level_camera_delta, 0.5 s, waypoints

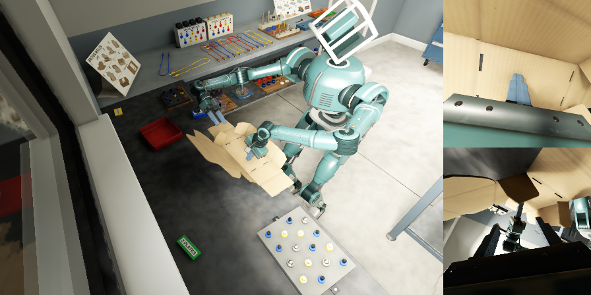R -54 799 942, 53 51 -68, 41 55 73, 70. L 75 915 804, -32 94 10, -51 -27 82, 0. Base. Camera 1831, -4 72 69, 100 6 0

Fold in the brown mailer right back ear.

R508516480510528413540 L501517500499500498501 B500500500
